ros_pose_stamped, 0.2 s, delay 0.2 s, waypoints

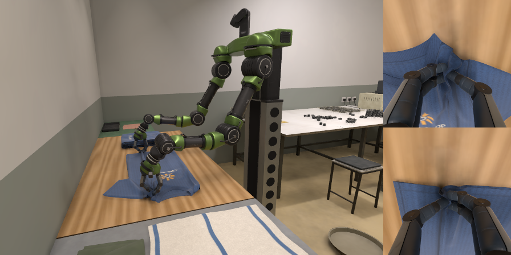R 670 -279 803, -1 0 -100, -98 -19 1, 0, tips 0 -6 140, 12 7 143, -12 7 143. L 665 316 803, -2 0 -100, 98 -19 -2, 0, tips 0 7 141, 12 -8 144, -12 -6 143. Base. Camera 747 1244 1308, -28 -93 -22, -96 29 -2
right_pose: {position: {x: 0.6699, y: -0.2786, z: 0.8033}, orientation: {x: 0.771, y: -0.637, z: -0.006, w: 0.002}}
right_gripper: {position: 0.0000}
right_thumb: {thumb_x: 0.0000, thumb_y: -0.0058, thumb_z: 0.1404}
right_index: {index_x: 0.0115, index_y: 0.0073, index_z: 0.1432}
right_middle: {middle_x: -0.0115, middle_y: 0.0066, middle_z: 0.1434}
left_pose: {position: {x: 0.6655, y: 0.3163, z: 0.8034}, orientation: {x: -0.772, y: -0.635, z: 0.005, w: 0.006}}
left_gripper: {position: 0.0000}
left_thumb: {thumb_x: 0.0000, thumb_y: 0.0070, thumb_z: 0.1412}
left_index: {index_x: 0.0115, index_y: -0.0079, index_z: 0.1436}
left_middle: {middle_x: -0.0115, middle_y: -0.0064, middle_z: 0.1431}
base: {forward: 0.0000, left: 0.0000, turn_left: 0.000}

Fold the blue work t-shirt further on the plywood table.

right_pose: {position: {x: 0.6430, y: -0.2790, z: 0.8331}, orientation: {x: 0.771, y: -0.637, z: -0.006, w: 0.001}}
right_thumb: {thumb_x: 0.0000, thumb_y: 0.0126, thumb_z: 0.1295}
right_index: {index_x: 0.0115, index_y: -0.0087, index_z: 0.1361}
right_middle: {middle_x: -0.0115, middle_y: -0.0093, middle_z: 0.1354}
left_pose: {position: {x: 0.6387, y: 0.3164, z: 0.8317}, orientation: {x: -0.769, y: -0.639, z: 0.004, w: 0.005}}
left_thumb: {thumb_x: 0.0000, thumb_y: -0.0132, thumb_z: 0.1294}
left_index: {index_x: 0.0115, index_y: 0.0088, index_z: 0.1356}
left_middle: {middle_x: -0.0115, middle_y: 0.0079, middle_z: 0.1359}
base: {forward: -0.0001, left: 0.0000, turn_left: 0.000}
